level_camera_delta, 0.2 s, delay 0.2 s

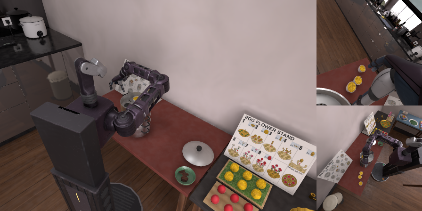R -241 739 1119, 0 100 1, -97 0 26, 78, tips 13 -6 105, 20 85 105, 5 84 105, -8 34 55, -18 32 50. Base. Camera 1044, 3 61 79, 100 -4 0

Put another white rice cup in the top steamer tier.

R498500500500500500501t500499500i500500500m500500500r500500500l500500500 B453605500
